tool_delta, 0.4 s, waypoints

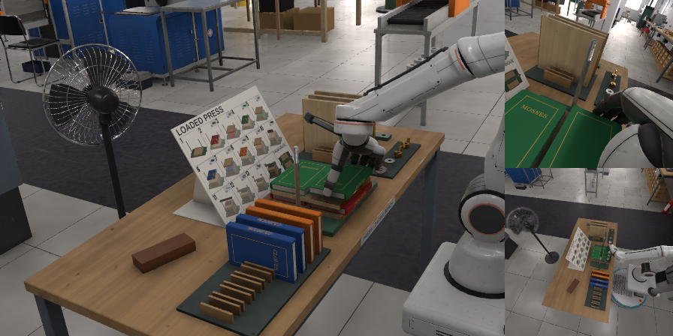R 194 673 1363, -23 95 20, 55 -4 84, 136, tips 22 -29 168, 30 162 169, 6 162 170, -18 162 165, -40 152 143. Base. Camera 762, -3 41 91, 100 8 0

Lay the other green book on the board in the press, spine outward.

R498500509501501500500t499531508i499480506m501488503r501494502l500500500 B500500500
